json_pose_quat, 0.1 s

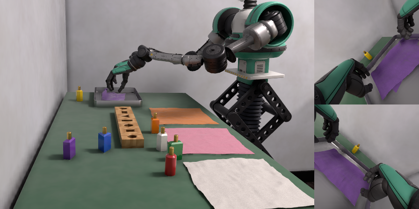R 640 -226 77, 17 1 -98, 98 9 17, 22, tips 15 28 124, 21 65 125, 4 66 125, -12 66 122, -28 68 109. L 671 -17 80, 18 -5 -98, -93 32 -19, 22, tips 15 -29 124, 21 -65 125, 4 -66 126, -12 -66 121, -27 -68 109. Base. Camera 767 1430 370, -20 -95 -24, -98 19 5
{"right": {"position": [0.640, -0.226, 0.077], "rotation": [0.060, 0.671, 0.736, 0.064], "gripper": 0.022, "thumb": [0.015, 0.028, 0.124], "index": [0.021, 0.065, 0.125], "middle": [0.004, 0.066, 0.125], "ring": [-0.012, 0.066, 0.122], "little": [-0.028, 0.068, 0.109]}, "left": {"position": [0.671, -0.017, 0.080], "rotation": [0.061, -0.578, 0.811, -0.073], "gripper": 0.022, "thumb": [0.015, -0.029, 0.124], "index": [0.021, -0.065, 0.125], "middle": [0.004, -0.066, 0.126], "ring": [-0.012, -0.066, 0.121], "little": [-0.027, -0.068, 0.109]}, "base": [0.000, 0.000, 0.000]}

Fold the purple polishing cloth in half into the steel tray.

{"right": {"position": [0.639, -0.226, 0.074], "rotation": [0.051, 0.668, 0.739, 0.062], "index": [0.021, 0.066, 0.125], "middle": [0.004, 0.066, 0.126], "ring": [-0.012, 0.064, 0.122], "little": [-0.028, 0.066, 0.109]}, "left": {"position": [0.670, -0.016, 0.077], "rotation": [0.054, -0.586, 0.806, -0.066], "middle": [0.004, -0.065, 0.126], "ring": [-0.012, -0.065, 0.121], "little": [-0.027, -0.066, 0.109]}}
